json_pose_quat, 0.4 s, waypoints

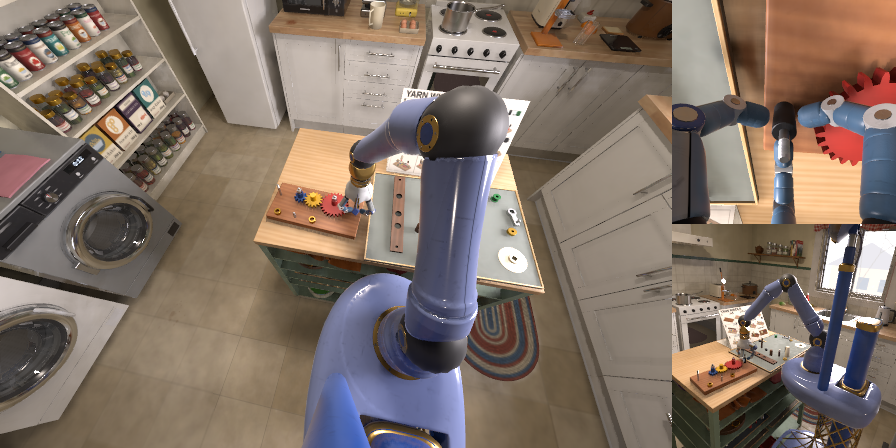R 454 169 46, -1 0 -100, 50 87 -1, 28, tips 0 -22 132, 19 11 132, -19 11 132. Base. Camera 6 163 712, 49 9 -87, 18 -98 0
{"arm": {"position": [0.454, 0.169, 0.046], "rotation": [0.005, -0.259, -0.966, 0.003], "gripper": 0.028, "thumb": [0.000, -0.022, 0.132], "index": [0.019, 0.011, 0.132], "middle": [-0.019, 0.011, 0.132]}, "base": [0.000, 0.000, 0.000]}

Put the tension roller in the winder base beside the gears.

{"arm": {"position": [0.454, 0.169, 0.106], "index": [0.020, 0.011, 0.133], "middle": [-0.020, 0.011, 0.133]}}
